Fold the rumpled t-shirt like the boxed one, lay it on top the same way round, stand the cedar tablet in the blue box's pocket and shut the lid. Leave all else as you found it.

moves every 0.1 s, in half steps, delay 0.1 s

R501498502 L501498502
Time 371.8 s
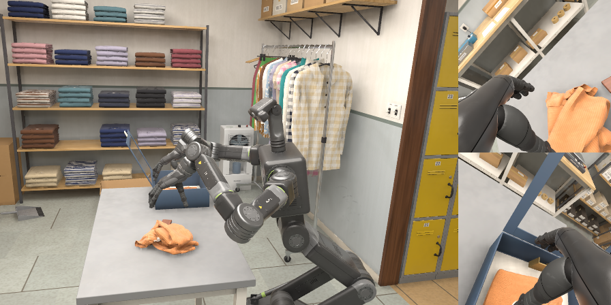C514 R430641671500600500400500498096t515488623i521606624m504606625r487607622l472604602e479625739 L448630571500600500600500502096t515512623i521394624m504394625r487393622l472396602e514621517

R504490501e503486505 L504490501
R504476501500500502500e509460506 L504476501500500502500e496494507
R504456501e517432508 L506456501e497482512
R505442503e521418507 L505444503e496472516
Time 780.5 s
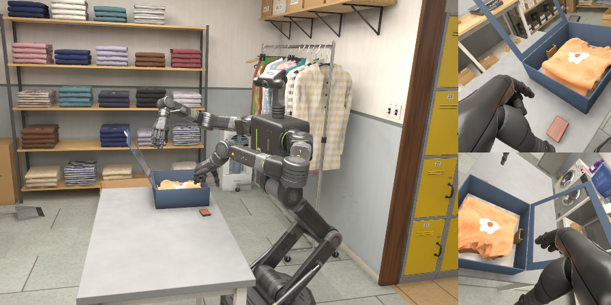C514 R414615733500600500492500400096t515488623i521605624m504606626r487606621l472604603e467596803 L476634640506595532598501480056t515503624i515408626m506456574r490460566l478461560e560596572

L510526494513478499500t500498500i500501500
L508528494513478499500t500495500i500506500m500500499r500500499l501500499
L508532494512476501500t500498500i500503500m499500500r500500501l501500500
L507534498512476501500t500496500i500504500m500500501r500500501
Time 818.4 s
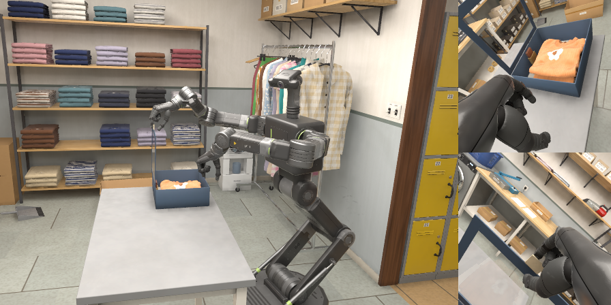C514 R414584688467592479422461451010t515529625i515565626m506544574r491540566l479539559e470585778 L481625638508599513585500447036t515488624i515419625m506457574r490460566l478461559e565581582

R550504514499488504500
R550504512497486503500
R552508513497486503500
R552512513497486503500
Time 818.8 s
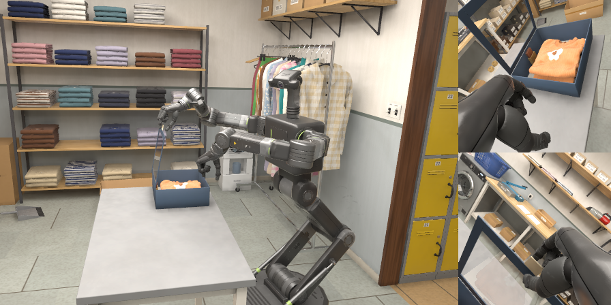C514 R423584691466591475427458446010t515529625i515565626m506544574r491540566l479539559e472586786 L481625638508599513585500447036t515488624i515419625m506457574r490460566l478461559e565582582

R554514513497486503500
R552516515497484503500
R552518515495484503500
R552522515495484503500
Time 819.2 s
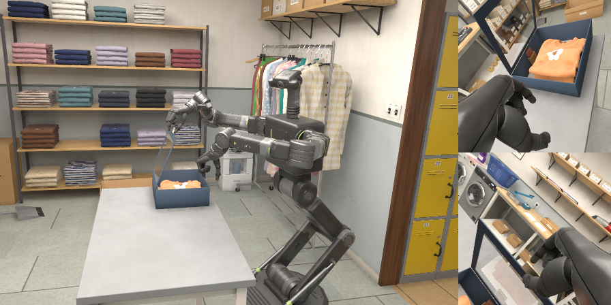C514 R433587693466589470434455440011t515529625i515565626m506544574r491540566l479539559e475589793 L481625638508599513585500447036t515488624i515419625m506457574r490460566l478461559e565582582

R552524515495484505500
R552526515495484505500
R550528514495484505500
R550532512493484504500
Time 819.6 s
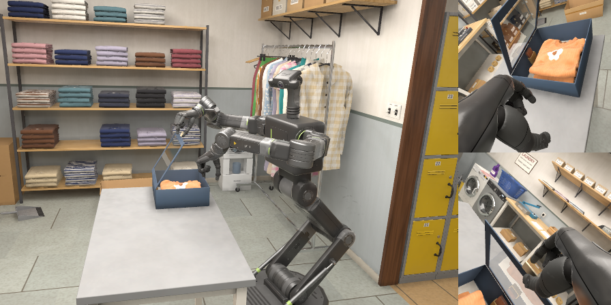C514 R443592696467587463442451435011t515529625i515565626m506544574r491540566l479539559e480593802 L481625638508599513585500447036t515488624i515419625m506457574r490460566l478461559e565582582

R549534512493484504500
R548536514493484504500
R544536513495484505500
R540540512495484505500
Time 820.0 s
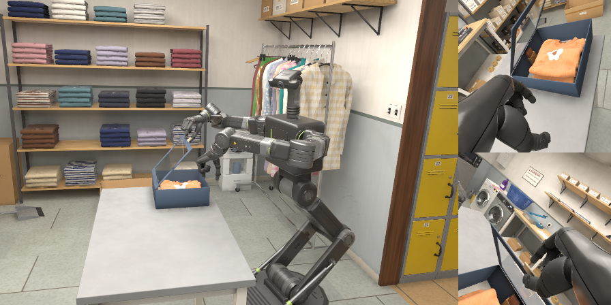C514 R452599698469584456451446432011t515529625i515565626m506544574r491540566l479539559e487596810 L481625638508599513585500447036t515488624i515419625m506457574r490460566l478461559e565582582

R538542512493482502500
R536542511493482502500
R536542511493484502500
R533542508493484504500
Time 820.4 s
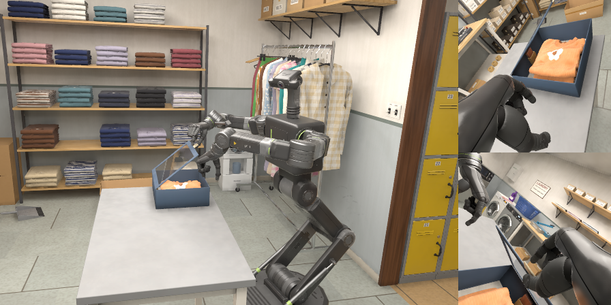C514 R459607700472581449460442429011t515529625i515565626m506544574r491540566l479539559e494597818 L481625638508599513585500447036t515488624i515419625m506457574r490460566l478461559e565582582

R531544508493484502500
R527544507493484502500
R525544508495486503500
R523544508495488503500
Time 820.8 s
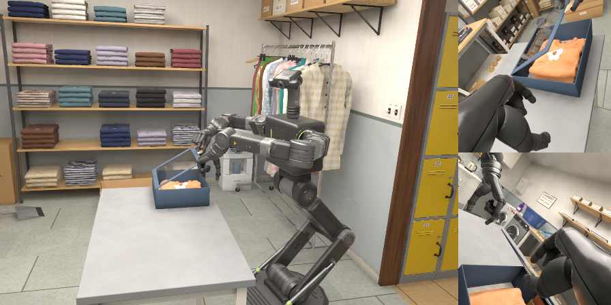C514 R465615701476578443469438428011t515529625i515565626m506544574r491540566l479539559e500597823 L481625638508599513585500447036t515488624i515419625m506457574r490460566l478461559e565582582

R521542507495488503500
R517542504496490501500
R516540504496490501500
R514540503496492501500
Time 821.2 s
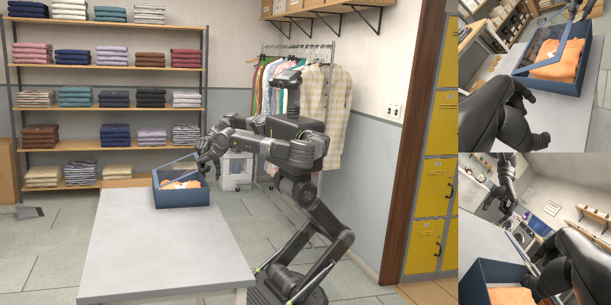C514 R469624703479576438476435428011t515529625i515565626m506544574r491540566l479539559e503598825 L481625638508599513585500447036t515488624i515419625m506457574r490460566l478461559e565582582

R514538503496492501500
R512536503496492501500
R508532502496492501500
R506528501498494501500
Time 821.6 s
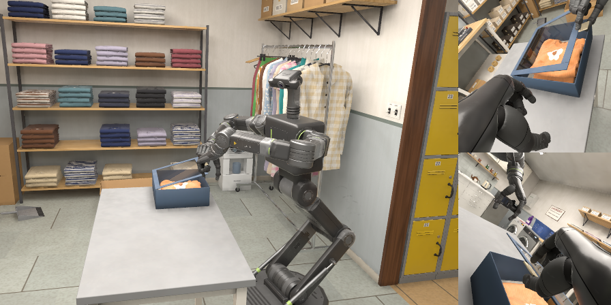C514 R471631703482574435480433429011t515529625i515565626m506544574r491540566l479539559e504600826 L481625638508599513585500447036t515488624i515419625m506457574r490460566l478461559e565582582

R506518499
R504508499
hold
hold
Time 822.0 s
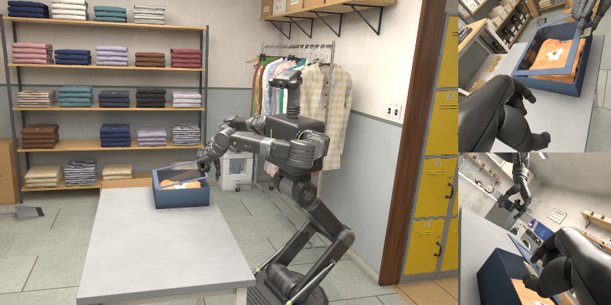C514 R472635703484573434482432429011t515528625i515565626m506544574r491540566l479539559e504602825 L481625638508599513585500447036t515488624i515419625m506457574r490460566l478461559e565582582

hold
hold
hold
R502498499
Rt499501499
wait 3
Rt500500501
R502504500
R502508500498498500500
R501510502
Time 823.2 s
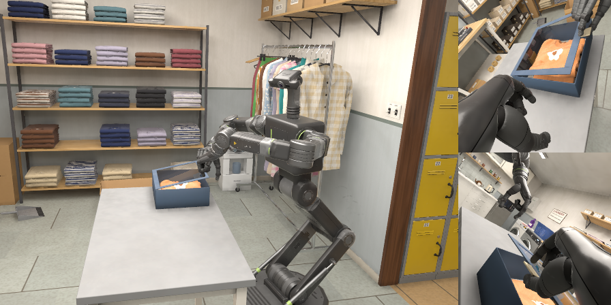C514 R472636703484573434482432429010t514529625i515565626m506544574r491540566l479539559e504602825 L481625638508599513585500447036t515488624i515419625m506457574r490460566l478461559e565582582

R501510502498498501500
R504512501500498502500
R506512501
R506510501500498500500
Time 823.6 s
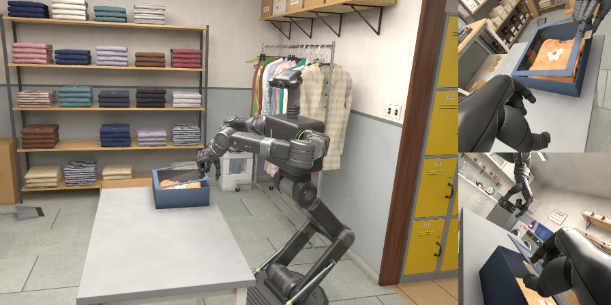C514 R472638704484572433483431430010t514529625i515565626m506544574r491540566l479539559e504604825 L481625638508599513585500447036t515488624i515419625m506457574r490460566l478461559e565582582

R506510501498498500500
R504510499
R502512499500498500500
R502510500500496502500
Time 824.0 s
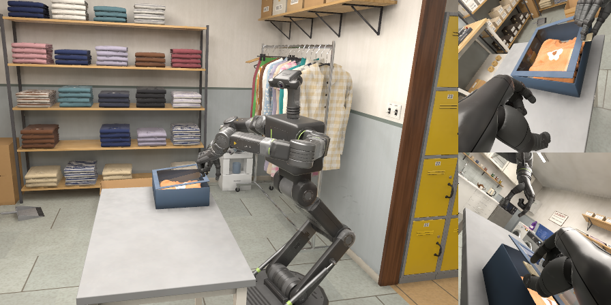C514 R473641704485572432484430430010t514529625i515565626m506544574r491540566l479539559e505605825 L481625638508599513585500447036t515488624i515419625m506457574r490460566l478461559e565582582

R502510500t501500499
R502512500
R502512499498498500500
R502512499
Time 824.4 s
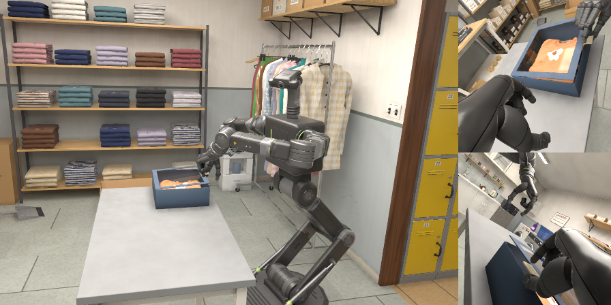C514 R473643704486571431486430430010t515529624i515565626m506544574r491540566l479539559e504605825 L481625638508599513585500447036t515488624i515419625m506457574r490460566l478461559e565582582

R502510500
R502510500500498500500
R502510500t500501501
R502510499500498502500
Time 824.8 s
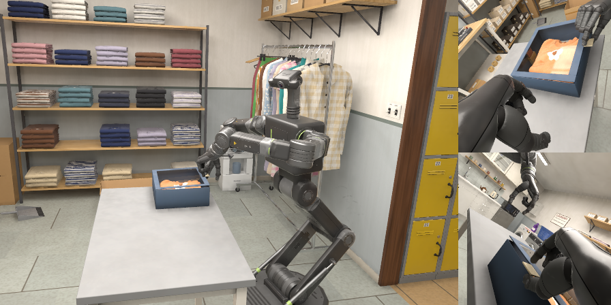C514 R473646704487571431486429431011t515528624i515565626m506544574r491540566l479539559e504607824 L481625638508599513585500447036t515488624i515419625m506457574r490460566l478461559e565582582

R502510500e504514499
R502508500498498500500
R500506500
R500504498
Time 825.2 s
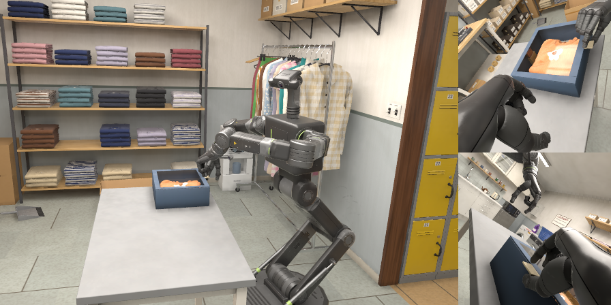C514 R473648704487570430487429431010t515529625i515565626m506544574r491540566l479539559e504609824 L481625638508599513585500447036t515488624i515419625m506457574r490460566l478461559e565582582

R500504498
R502506499
R502506500
R502506500i500499499
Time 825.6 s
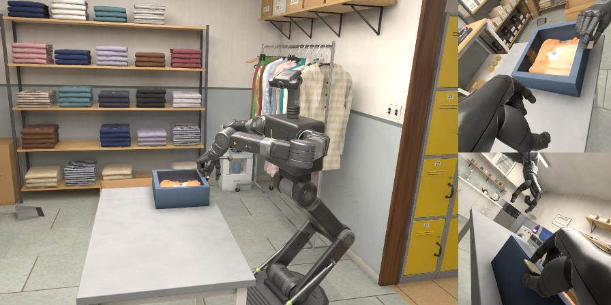C514 R473649704488570430487429431010t515529625i515565626m506544574r491540566l479539559e504609824 L481625638508599513585500447036t515488624i515419625m506457574r490460566l478461559e565582582

R502498500
hold
R500496498t500500499
Ri500497500
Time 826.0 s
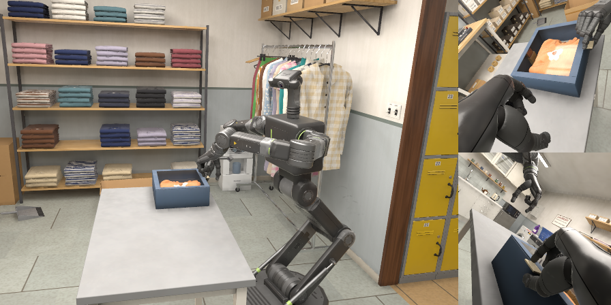C514 R473649704488570430487429431011t515529625i515566625m506544574r491540566l479539559e504609824 L481625638508599513585500447036t515488624i515419625m506457574r490460566l478461559e565582582

hold
hold
R502498500t499495500i500502499
R502496500t499489500i500509499
R503496503t500485500i501517499
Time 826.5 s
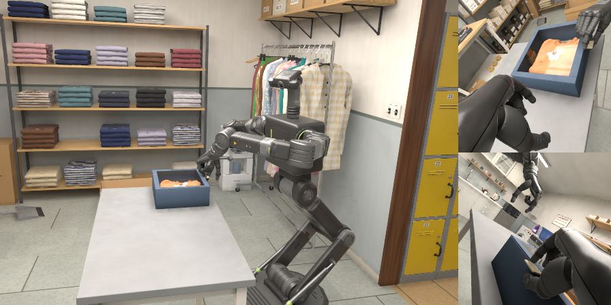C514 R473649704488570430487429431011t515528624i515566625m506544574r491540566l479539559e504609824 L481625638508599513585500447036t515488624i515419625m506457574r490460566l478461559e565582582

R504496507i500514500
R507498520i500507500
R508496533
R508496541
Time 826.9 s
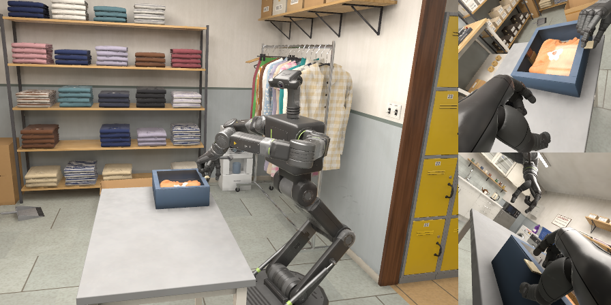C514 R473649705488570430487429431033t515514624i515581625m506544574r491540566l479539559e505608825 L481625638508599513585500447036t515488624i515419625m506457574r490460566l478461559e565582582

R505496545
R505494547
R503490548
R500480549
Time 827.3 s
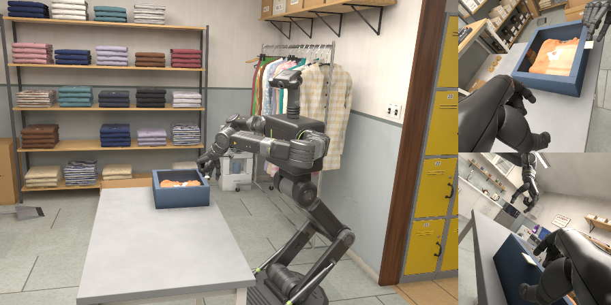C514 R474648714488570430487429431034t515513624i515581625m506544574r491540566l479539559e509600829 L481625638508599513585500447036t515488624i515419625m506457574r490460566l478461559e565582582

R496474549
R496468550502500500500
R496466550
R494464550508500500500
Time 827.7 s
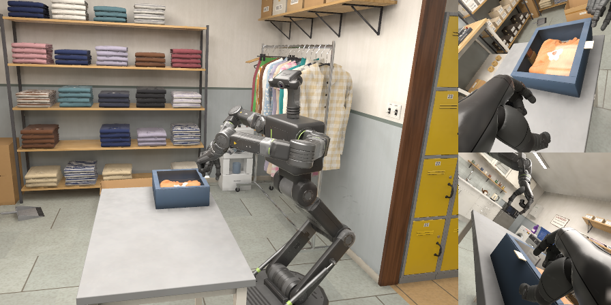C514 R474644724488570430487429431034t515513624i515581625m506544574r491540566l479539559e512587831 L481625638508599513585500447036t515488624i515419625m506457574r490460566l478461559e565582582

R492464548513500499500
R492462548515500498500
R492462548516500496500
R490462547517500498500
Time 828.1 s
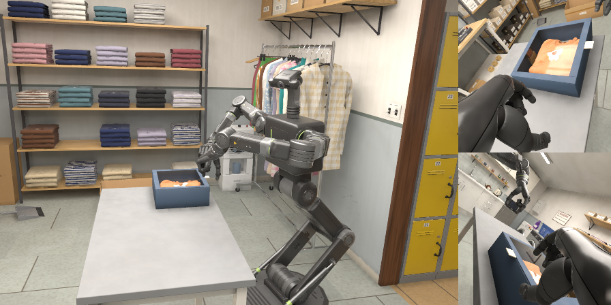C514 R472637734488575435487434426034t515513624i515581625m506544574r491540566l479539559e517572831 L481625638508599513585500447036t515488624i515419625m506457574r490460566l478461559e565582582

R489464545517500498500
R489464545515500498500
R488464542515500498500
R488464540515500498500
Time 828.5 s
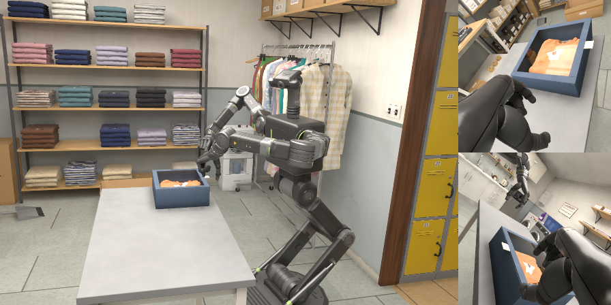C514 R470631743489582443486442420034t515513624i515581625m506544574r491540566l479539559e522558828 L481625638508599513585500447036t515488624i515419625m506457574r490460566l478461559e565582582

R487464538515500498500
R489466536513500497500
R487468534513500499500
R488470530511500499500
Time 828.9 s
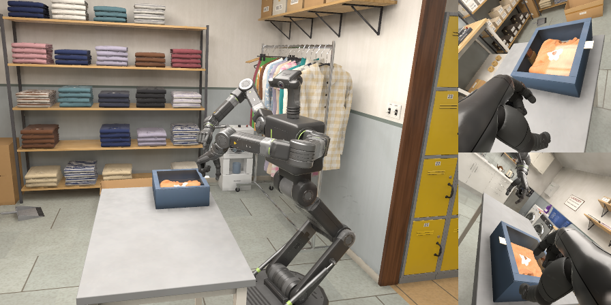C514 R467624751491587451484451415034t515513624i515581625m506544574r491540566l479539559e525547823 L481625638508599513585500447036t515488624i515419625m506457574r490460566l478461559e565582582

R489472526511500499500
R494482515
hold
hold
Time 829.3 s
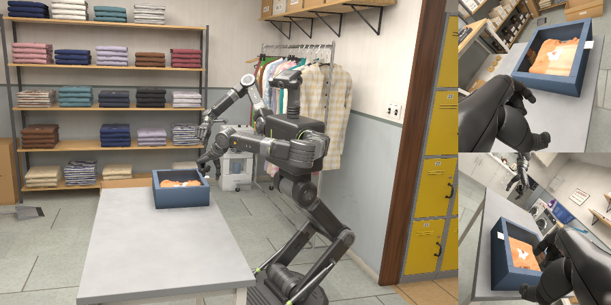C514 R465620757492590457484456411034t515513624i515581625m506544574r491540566l479539559e527540819 L481625638508599513585500447036t515488624i515419625m506457574r490460566l478461559e565582582

hold
R502498500
hold
hold
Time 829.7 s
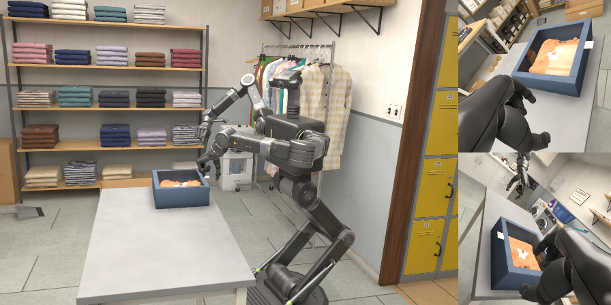C514 R465620757492590457484456411034t515513624i515581625m506544574r491540566l479539559e527540819 L481625638508599513585500447036t515488624i515419625m506457574r490460566l478461559e565582582

hold
hold
hold
hold
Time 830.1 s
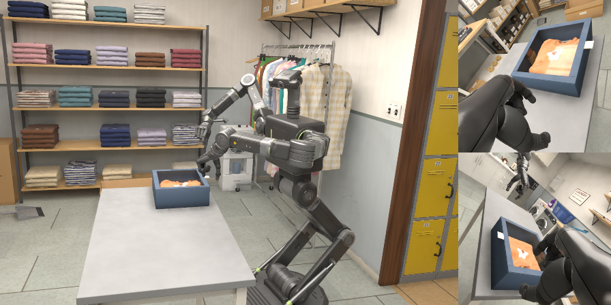C514 R465620757492590457484456411034t515513624i515581625m506544574r491540566l479539559e527540819 L481625638508599513585500447036t515488624i515419625m506457574r490460566l478461559e565582582

done
